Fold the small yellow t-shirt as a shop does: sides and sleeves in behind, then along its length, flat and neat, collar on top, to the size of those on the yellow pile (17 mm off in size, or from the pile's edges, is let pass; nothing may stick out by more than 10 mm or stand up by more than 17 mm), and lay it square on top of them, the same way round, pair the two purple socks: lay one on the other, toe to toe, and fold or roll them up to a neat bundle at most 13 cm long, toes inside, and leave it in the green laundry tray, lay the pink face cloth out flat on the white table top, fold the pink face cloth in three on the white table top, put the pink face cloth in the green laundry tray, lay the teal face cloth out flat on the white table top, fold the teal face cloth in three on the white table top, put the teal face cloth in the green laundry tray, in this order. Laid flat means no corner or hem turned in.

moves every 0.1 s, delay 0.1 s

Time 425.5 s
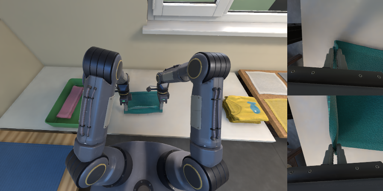C555 R531671338502593463496537593008e549558311 L470671335501593462496538593007e471554309 E503555

R499503507491500500500 L500504507491500500500
R499505507491500500500 L499505507491500500500
R500507507491500500500 L499507507491500499500
R500509507492500499500 L499509507492500499500
R500510506493500499500 L500509506493500500500
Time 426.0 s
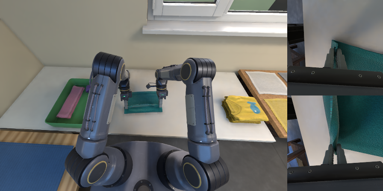C555 R530673342502585448496552585007e548569319 L470673339502585448496553585006e471564318 E503555

R500509504494500500500 L500509505494500500500
R500507503495500500500 L500507503495500500500
R499505502497500500500 L500505502496500499500
R500503501498500500500 L500503500
hold
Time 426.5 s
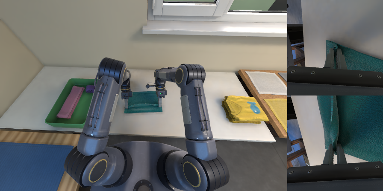C555 R530678345503579439497561579007e546579324 L470678342502579439496561579006e471574324 E503555

hold
L500499499
R500499498500500500511 L500499499500500500512
R500497496 L500497497
R500496494500500500523 L500495494500500500524
